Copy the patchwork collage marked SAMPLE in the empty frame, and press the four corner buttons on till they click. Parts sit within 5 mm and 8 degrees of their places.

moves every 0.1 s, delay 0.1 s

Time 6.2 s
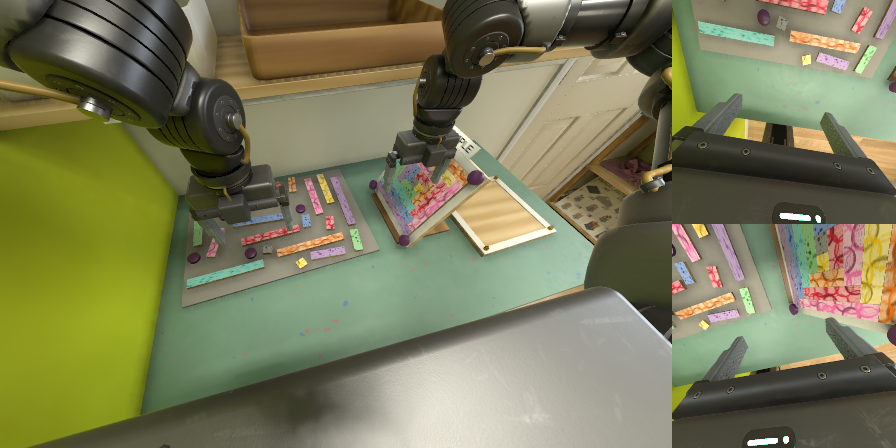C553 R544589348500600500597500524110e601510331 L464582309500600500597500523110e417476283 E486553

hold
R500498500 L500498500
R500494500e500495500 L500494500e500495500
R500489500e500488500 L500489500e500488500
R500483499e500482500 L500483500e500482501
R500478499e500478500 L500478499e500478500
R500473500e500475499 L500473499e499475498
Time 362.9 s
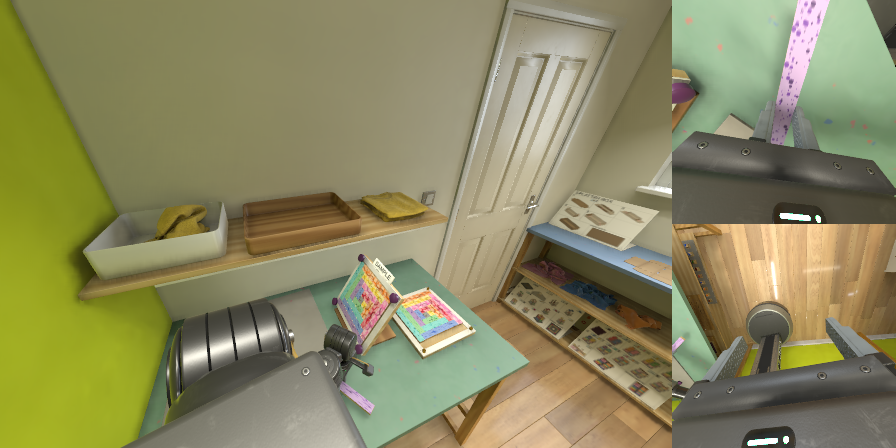C528 R623598216500600500549500413110e622521156 L506695346500600500443500418025e470651278 E561528

L544500479500493499500
L535500483499496500500
L525500488499498500500
L517500492
L508499497
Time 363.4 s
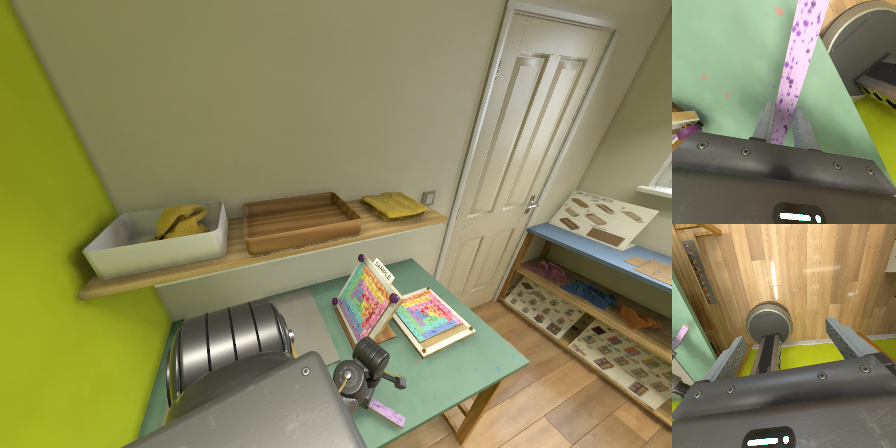C528 R623598216500600500549500413110e622521155 L523695337500600500451500413025e470651281 E561528

L503499499
L500500500
hold
hold
B504500498
B515500493
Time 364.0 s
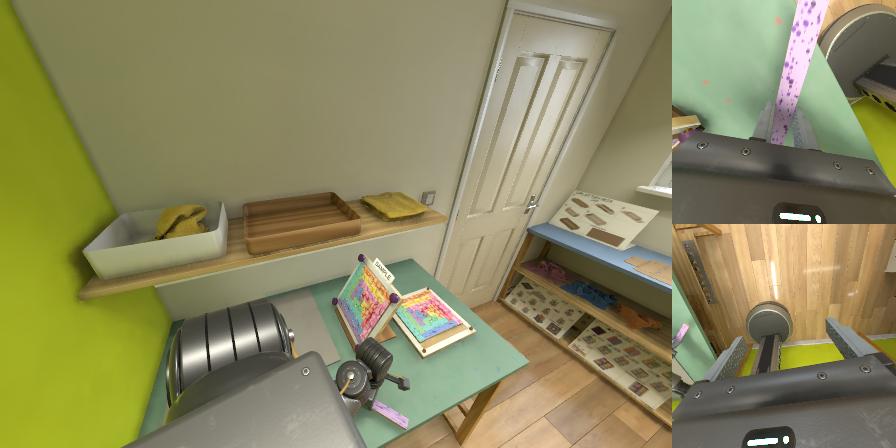C528 R623598215500600500549500413110e622521155 L525695336500600500450500413025e471651282 E561528

B531500485
B546499478
B555499473
R507503502 B557499473
L502500500 B551499476
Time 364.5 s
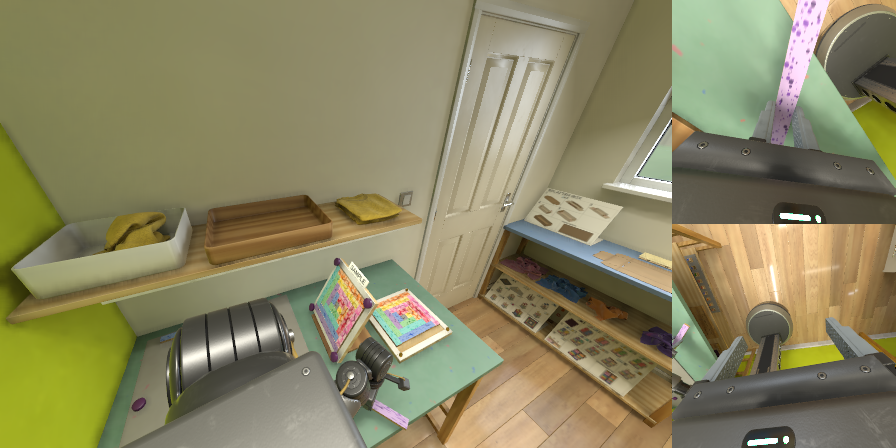C528 R623598215500600500549500413110e619521155 L525695336500600500450500413025e467651280 E561528

B542499479
B526499487
hold
R495498499 L496499499
hold
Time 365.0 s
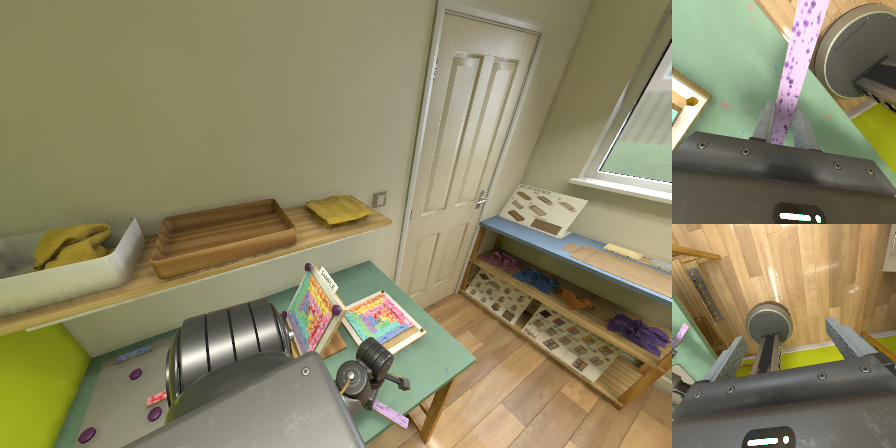C528 R622598215500600500549500413110e621521155 L524695336500600500450500413025e470651282 E561528

hold
hold
hold
hold
hold
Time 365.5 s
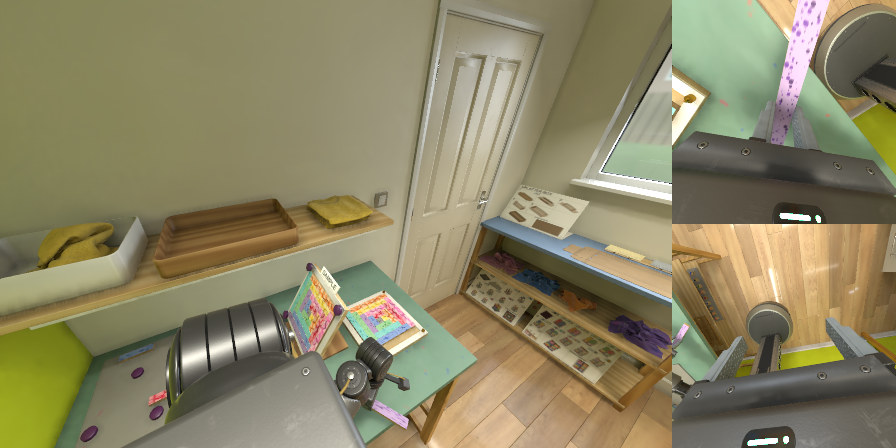C528 R623598216500600500549500413110e621521155 L525695336500600500450500413025e470651281 E561528

hold
hold
L506500505500499500500
L514500511500496500500
L525500520500489500500
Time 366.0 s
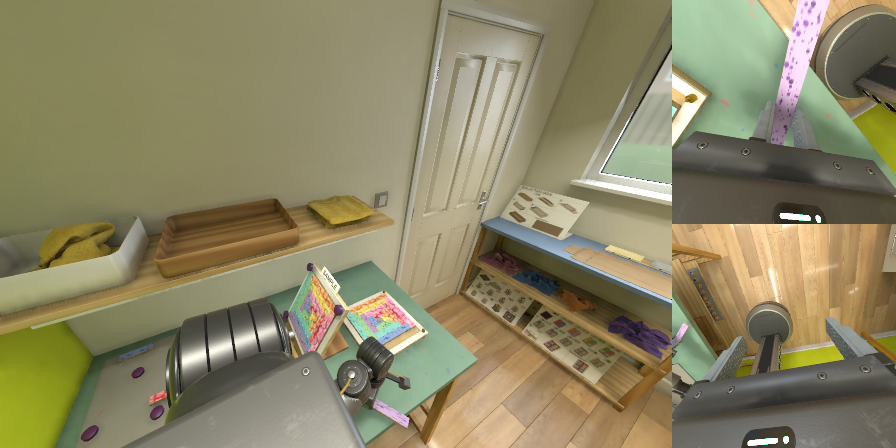C528 R623598216500600500549500413110e622521155 L526695337500600500451500413025e472651282 E561528

L534499529500481500500
L541499536501476498500
L544499539502473497500
L544500540501472498500
L542499541500472500500
